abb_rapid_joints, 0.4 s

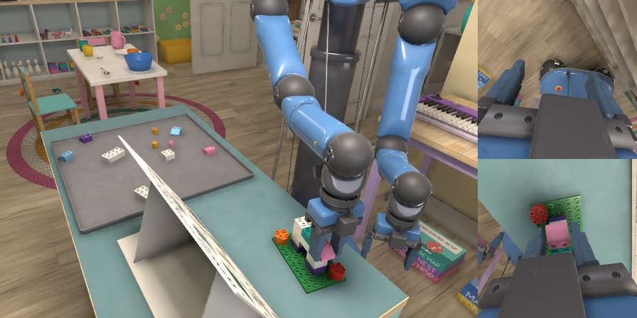R joints -25 61 39 0 -101 -13, 671 65 881, 0 0 -100, 62 -79 0, 39. L joints 2 10 100 0 -110 -2, 491 227 726, 0 0 -100, 0 -100 0, 94. Torso joints 561. Base. Camera 1198 21 1394, -82 -23 -53, -29 96 4
T_ROB_R: MoveAbsJ [-25.4,61.2,39.3,-0.1,-100.6,-12.8], vmax, fine, tool0;
T_ROB_R: g_MoveTo 39.4;
T_ROB_L: MoveAbsJ [1.6,10.1,100.1,0.0,-110.3,-1.6], vmax, fine, tool0;
T_ROB_L: g_MoveTo 94.0;
Set_torso [560.6];
Set_base [0.0,0.0,0.0];

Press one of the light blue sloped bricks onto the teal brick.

T_ROB_R: MoveAbsJ [-25.4,56.8,57.2,-0.3,-106.9,-13.6], vmax, fine, tool0;
